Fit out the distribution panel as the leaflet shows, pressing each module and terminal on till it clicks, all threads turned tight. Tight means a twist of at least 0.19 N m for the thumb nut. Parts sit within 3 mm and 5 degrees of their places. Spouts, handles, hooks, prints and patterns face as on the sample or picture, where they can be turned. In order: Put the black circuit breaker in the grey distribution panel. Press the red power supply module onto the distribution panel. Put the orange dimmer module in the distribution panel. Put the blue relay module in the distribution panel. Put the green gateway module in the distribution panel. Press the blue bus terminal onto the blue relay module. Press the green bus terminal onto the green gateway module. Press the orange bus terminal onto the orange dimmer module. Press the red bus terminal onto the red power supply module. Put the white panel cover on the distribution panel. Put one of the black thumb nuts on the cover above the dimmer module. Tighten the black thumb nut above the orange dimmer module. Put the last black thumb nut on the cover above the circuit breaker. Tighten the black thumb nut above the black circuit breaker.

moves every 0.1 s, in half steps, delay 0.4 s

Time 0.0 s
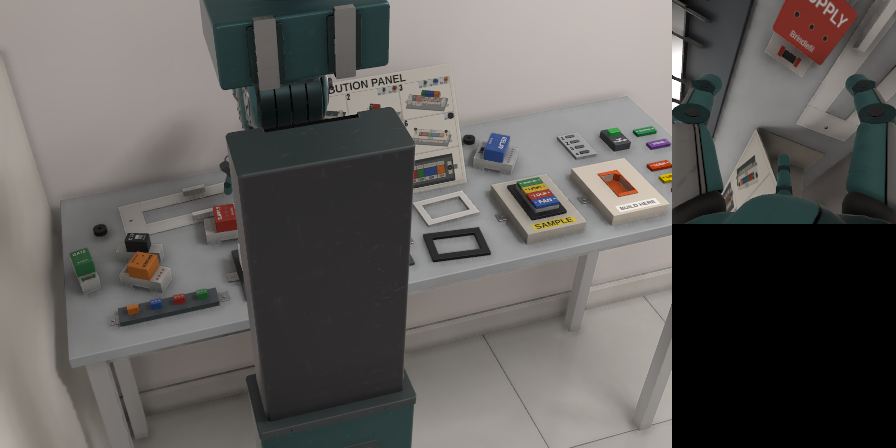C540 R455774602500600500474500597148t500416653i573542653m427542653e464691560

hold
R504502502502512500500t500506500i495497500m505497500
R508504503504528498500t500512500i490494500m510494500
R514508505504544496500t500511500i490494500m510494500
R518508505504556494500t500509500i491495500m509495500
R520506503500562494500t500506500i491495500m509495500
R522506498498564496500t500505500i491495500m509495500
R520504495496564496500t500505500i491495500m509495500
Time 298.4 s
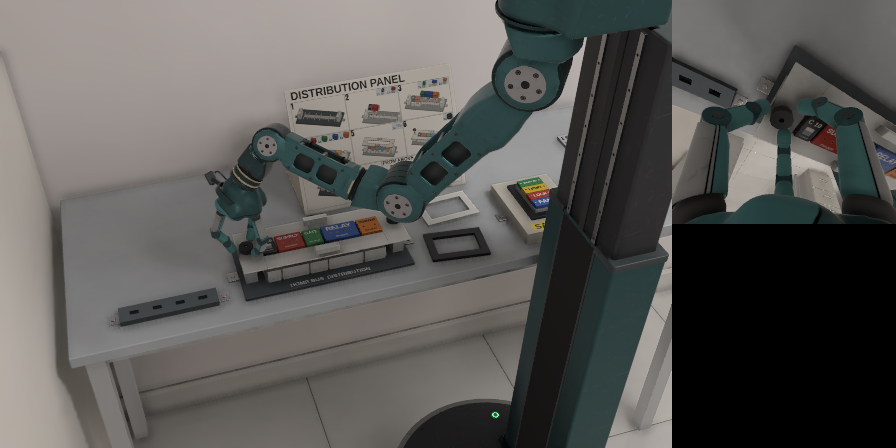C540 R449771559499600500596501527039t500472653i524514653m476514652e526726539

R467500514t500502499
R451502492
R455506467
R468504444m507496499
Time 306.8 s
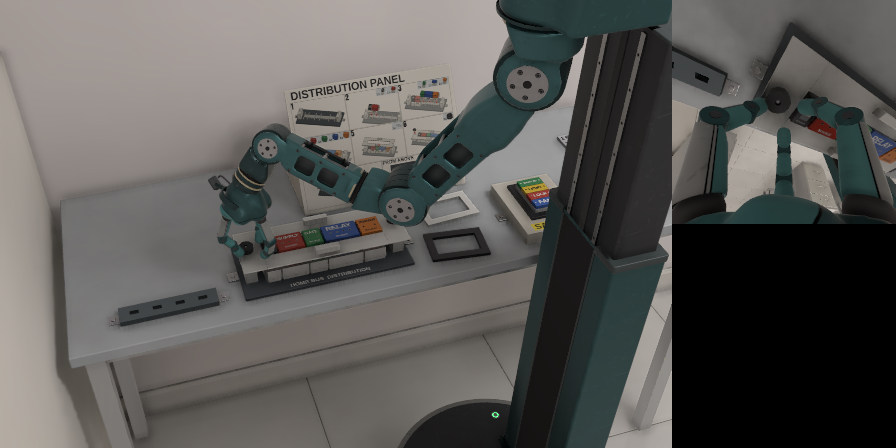C540 R454770556507600501596493529041t500466654i522513652m476514653e526725539

R476504450t500499500m510494498
R491504432m514492497
R520502448m511494497
R544496475m502499499
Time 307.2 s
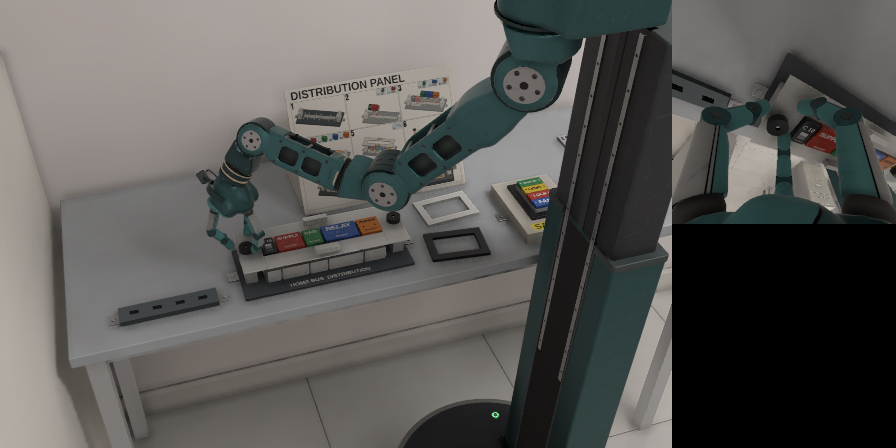C540 R446771562509600501596491528045t500474652i523513653m466520654e518719542

R560498504
R564498521i489494497m497502501
R537496537i489493496
R498496548i497498499
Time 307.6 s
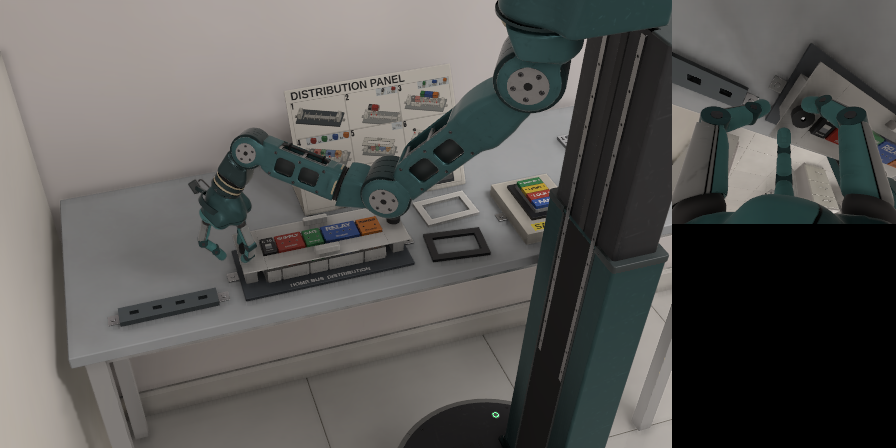C540 R445771553506600503596493528043t500473652i532518655m479512652e522723537

R466504549i501500500
R445504546t500507499
R447508516t500507499
R458504479t500502500
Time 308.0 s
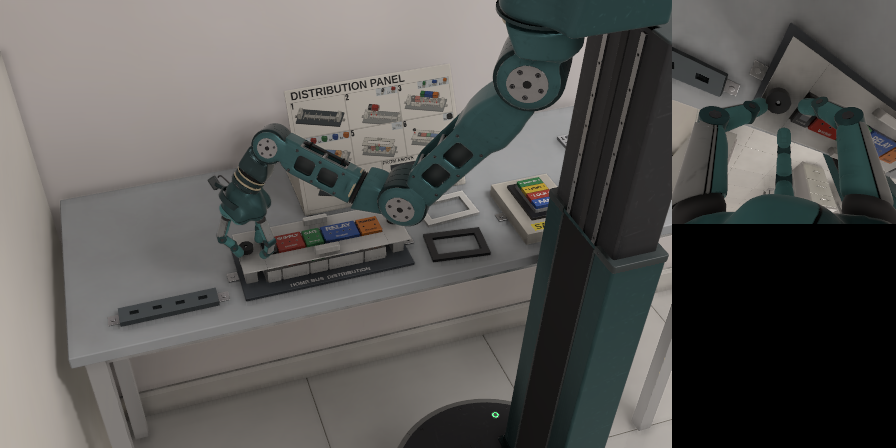C540 R454770556507600501596493529041t500466654i522513652m476514652e526725539

R476504448t500499500m510494498
R491504432m514492497
R520502448
R544496477m502499499
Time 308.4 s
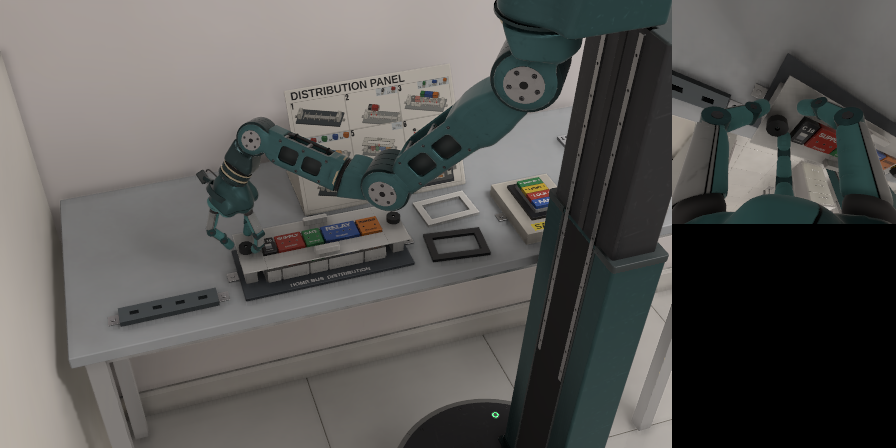C540 R446771563509600501596491528045t500474652i523514652m466520654e518719542

R562498503i492495498m499501500
R564498521i489494498
R535496538i489494498
R498496548i497498500
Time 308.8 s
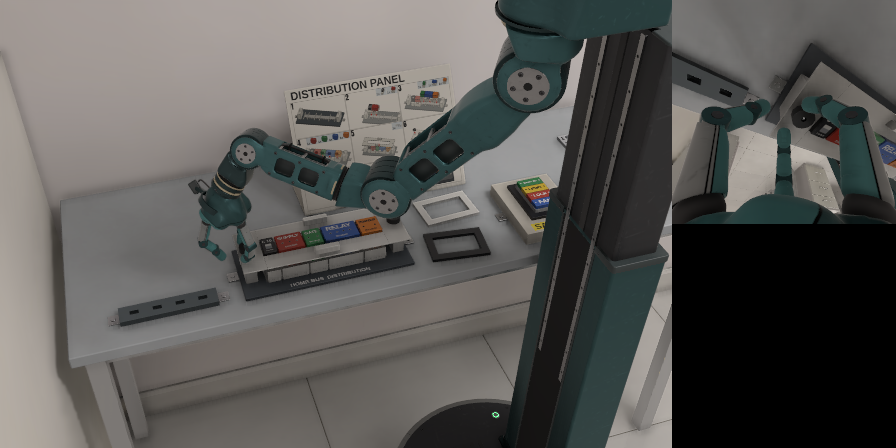C540 R445771553506600503596493528043t500472652i532519654m478513652e522723537

R466504549t500505499i501500500
R445504546t500507498
R447506518t500506498
R458506479t500502499m501499500
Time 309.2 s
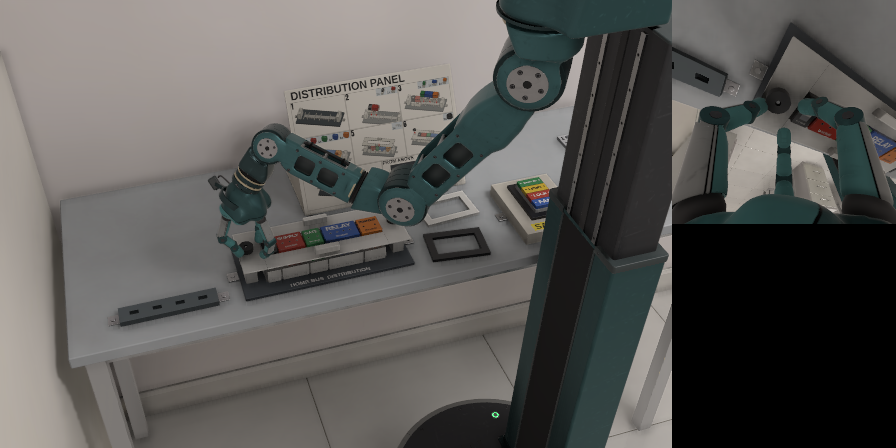C540 R454770556507600501596493529041t500466654i522513652m477513652e526725539

R476504448t500499500m510494498
R491504434m513493498
R518504450
R540504477m502499500
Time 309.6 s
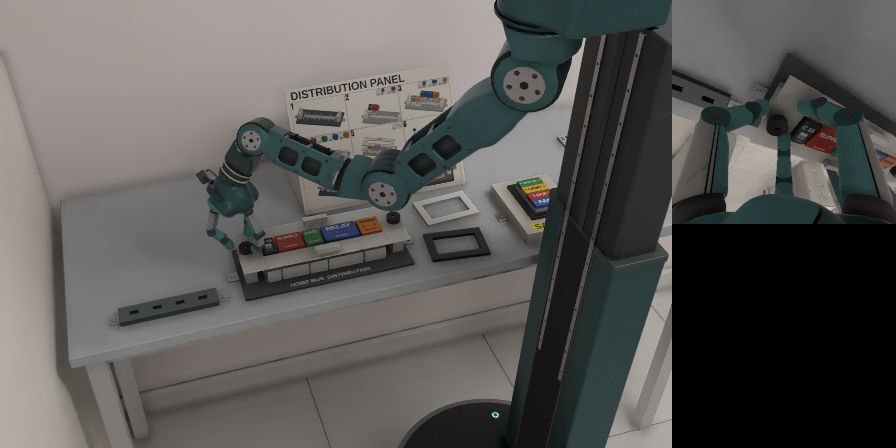C540 R446771562509600501596491528045t500474652i523514652m466519654e518719542

R539504509494502506500i493496498m499501500
R528502528493502513500i490494498
R514498523495502510500i490494497
R501496510i496497499
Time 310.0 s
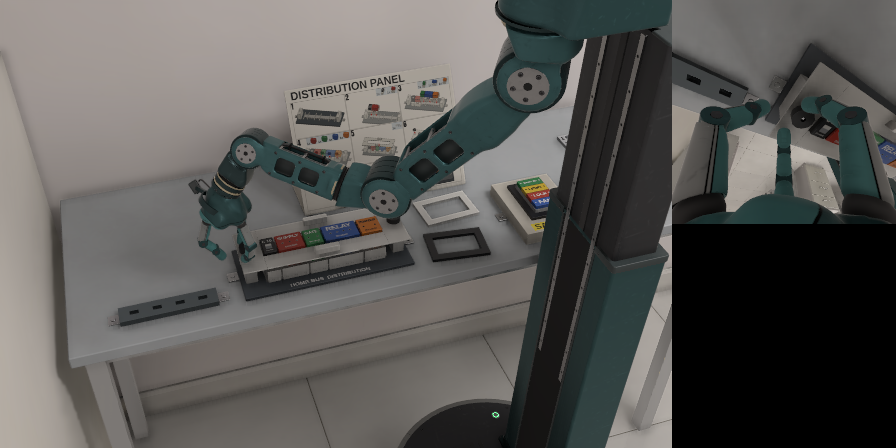C540 R445771553506600503596493528043t500472652i532518654m478513652e522723537

R494502502i500500501
Ri502501501
hold
hold
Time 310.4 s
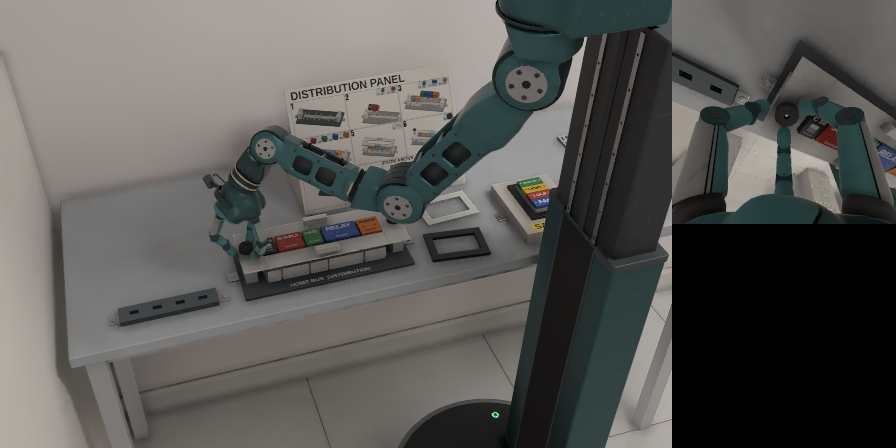C540 R449771557500600500596500528037t500472652i522513652m476514652e526725539

R504496498
R504496496
R502498496
hold
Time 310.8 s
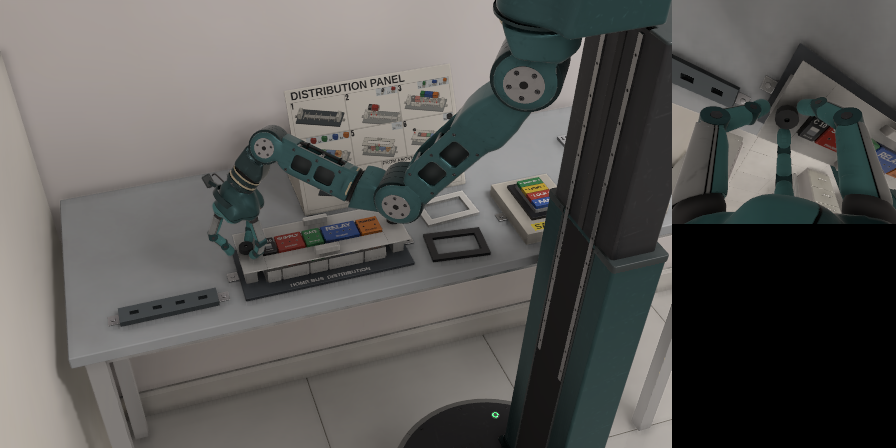C540 R448772557500600500596500528038t500472652i524514653m476514652e526725539

hold
R502500500
hold
R511498513502500496500
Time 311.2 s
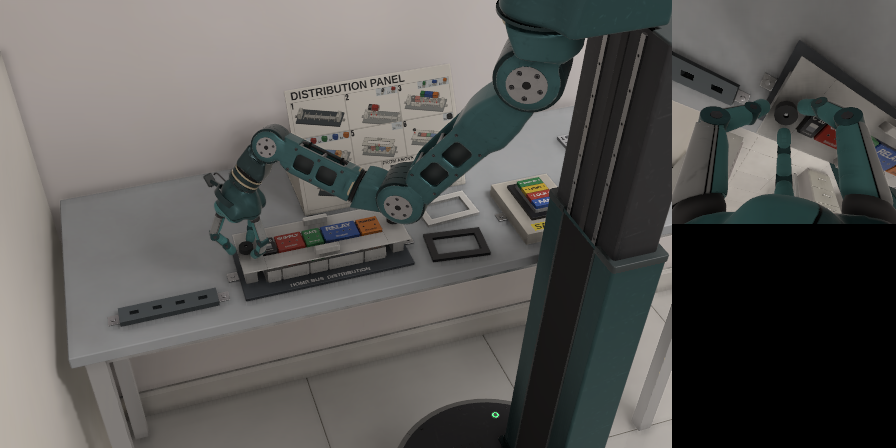C540 R449771557500600500596500528038t500472652i524514653m476514652e526726539

R523496534503500488500
R509496539505500486500
R478500532
R458504507t500505499
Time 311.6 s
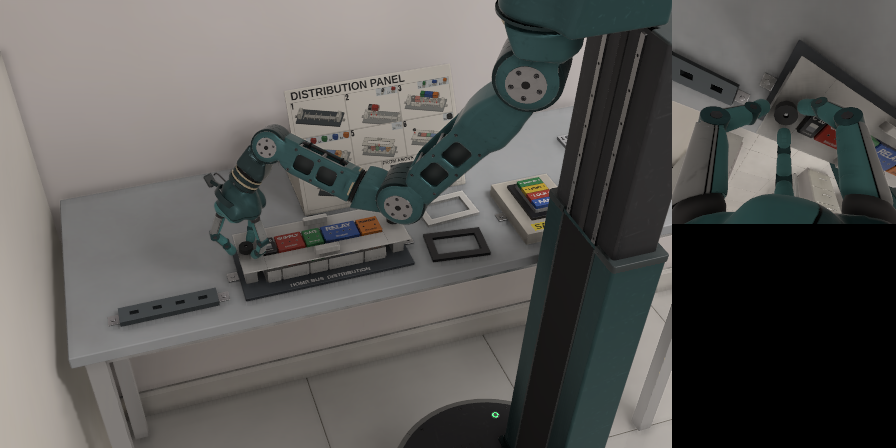C540 R449771557500600500596500528038t500472652i524514653m476514652e527726539

R454504479t500502500
R464502453
R477502432498502504500m507496499
R504502442t500499500m510494498
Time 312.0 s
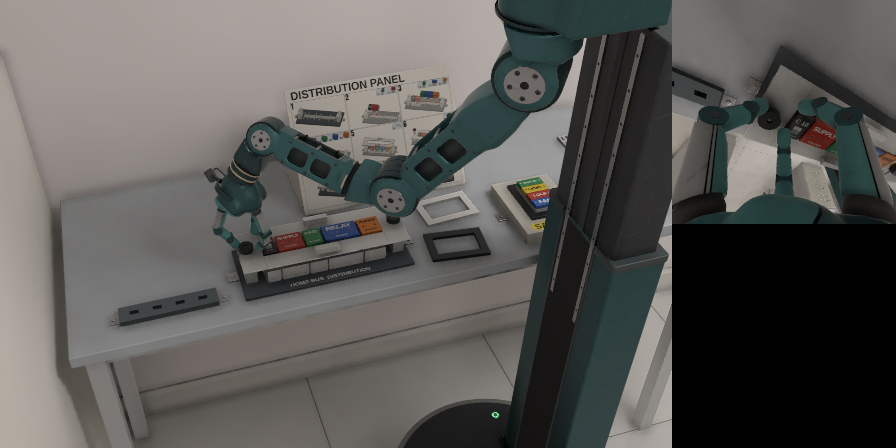C540 R449771563508600502596492528040t500471652i524514653m475514652e521721542

R537502463m505497499
R558498494m501500500
R567500517i491495498
R549498534i489494497
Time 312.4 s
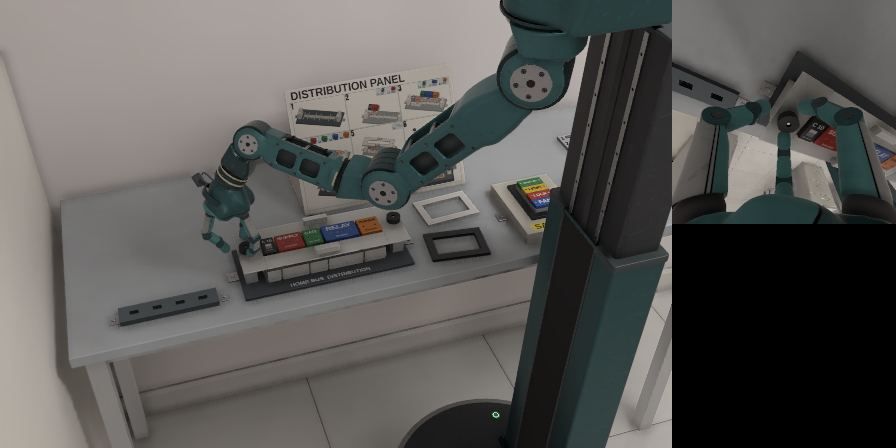C540 R445771555507600502596492528040t500473652i525514653m474515653e520722538

R510496547i496498499
R476502550t500506499i499500500
R452504552t500510498i501501500
R445504540t500509498
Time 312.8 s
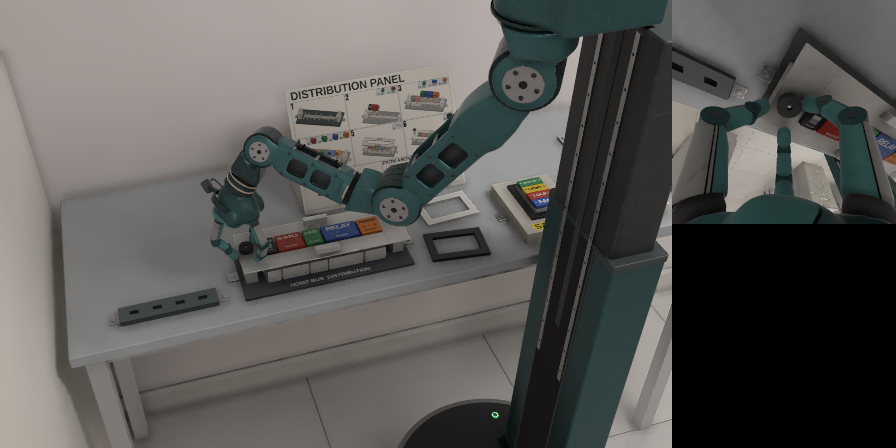C540 R453770555507600502596493528040t500470653i525514653m477513652e527726538

R454506495t500505499i501501500
R469502460t500499500
R485504435m512493497
R506502439m513493496
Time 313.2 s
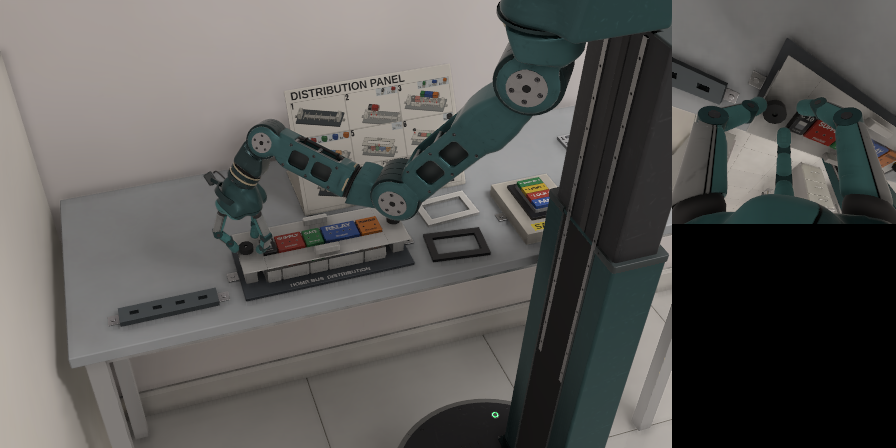C540 R449771562508600502596492528040t500472653i523513652m474515653e521721542

R535500463m505497498
R556498494m500500501
R567500515i491495498m498501501
R549498532i489494498m498501501
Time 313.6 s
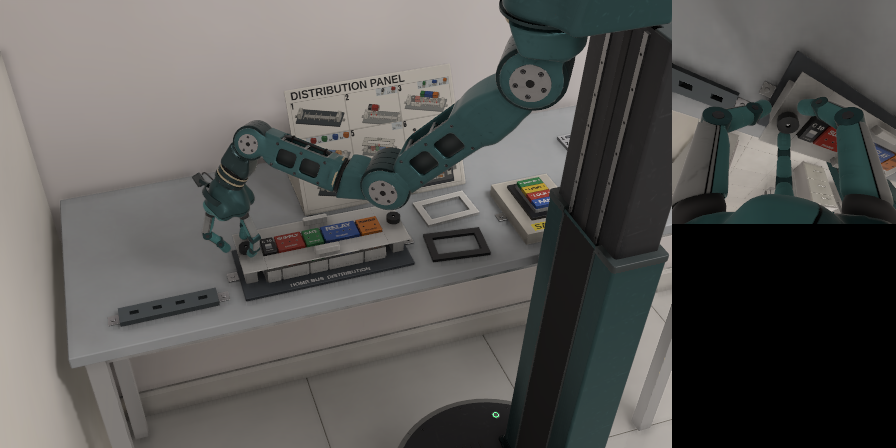C540 R445771555507600502596492528040t500473652i525514652m475514653e520722538

R510494547i496498499
R476502552i499500500
R452504552t500509498i502501500
R443504542t500509498
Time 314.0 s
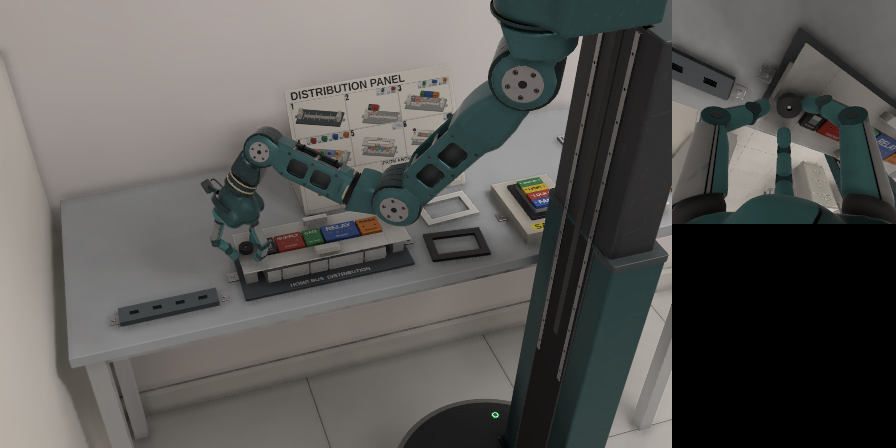C540 R454771555507600502596493528040t500470653i525514652m477513652e527727537

R454506497t500505499
R469502460t500500501
R485504435t500498501m512493498
R506502441m513493497
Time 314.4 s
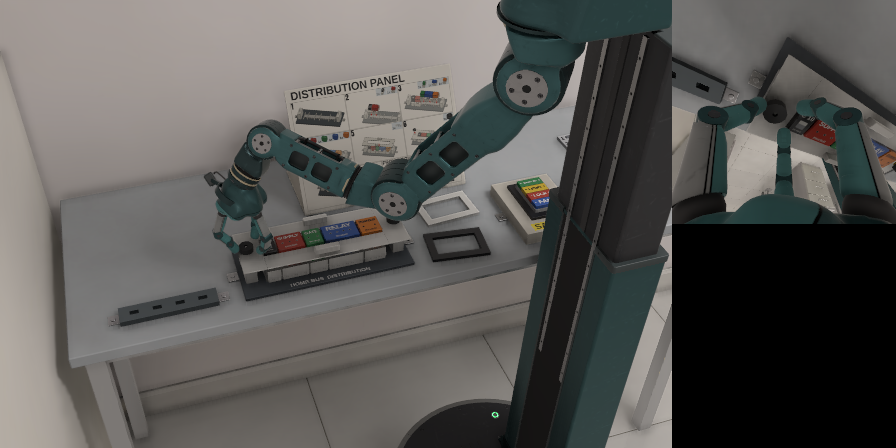C540 R449771562508600502596492528040t500472652i523513652m474515653e521721542

R536500465m505497498
R556496492m500500499
R565498515i491495498m498501500
R547496535i489494498m498501501
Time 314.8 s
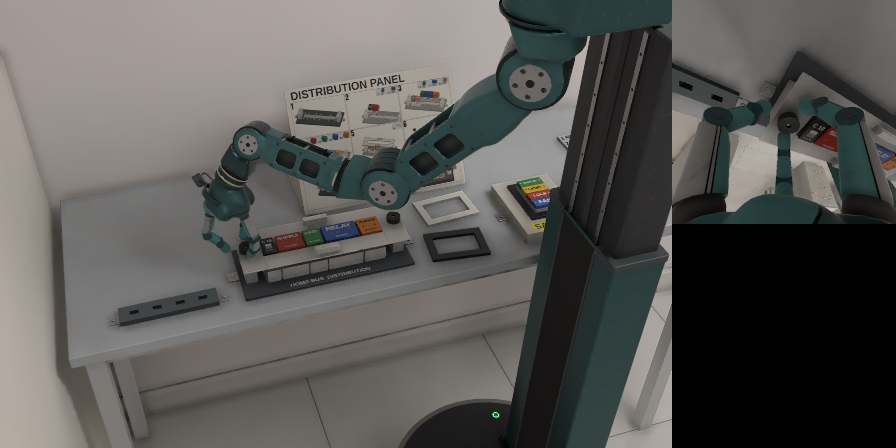C540 R445771555507600502596492528040t500473653i525514652m475515653e520722538

R510494549i496498500
R478502552t500505498i499500500
R452504552t500509497i501501500
R443504542t500509497
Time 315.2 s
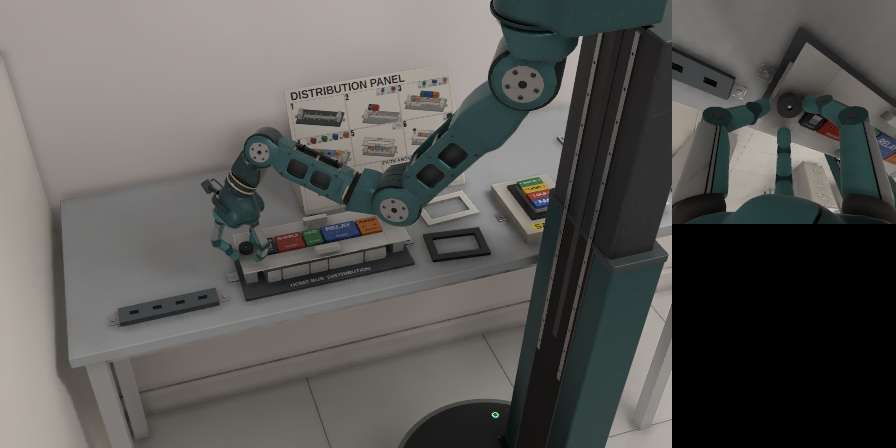C540 R453771555507600502596493528040t500471654i525514652m477513652e527726538

R452506498t500505498
R469504460t500500501
R485504435t500498501m512493498
R508502439t500498501m513492497
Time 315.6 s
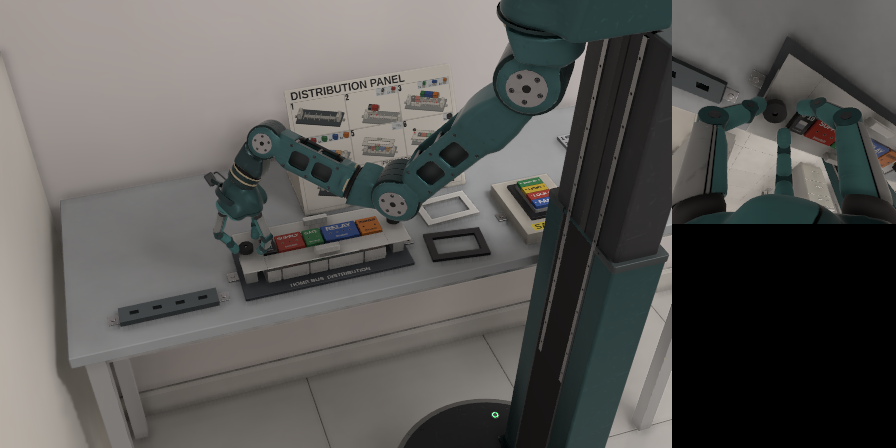C540 R449771562508600502596492528040t500472652i523513652m474515653e521721542

R535498463m505497498
R556496492m500500499
R565498515i491495498m498501501
R549496532i489494497m498501501
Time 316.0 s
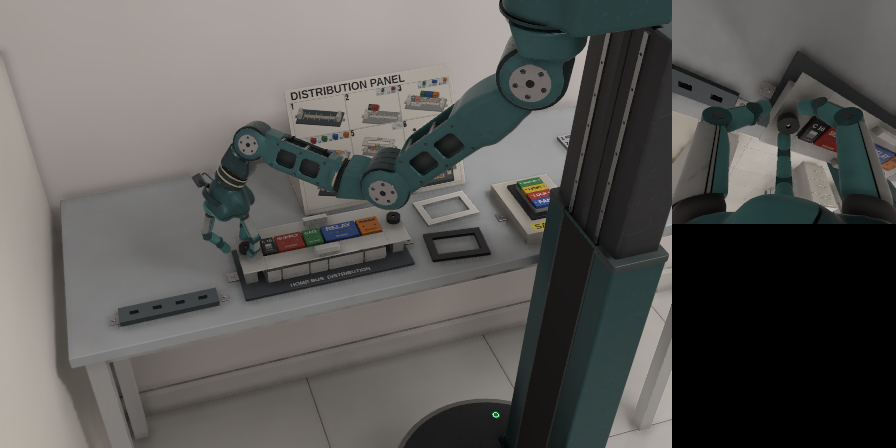C540 R445771555507600502596492528040t500473652i525514653m475515653e520722538

R510494547i496498499
R483504539500502504500i500500501
R465508517499502512500t500510498i502501501
R469506510499504514500t500508498
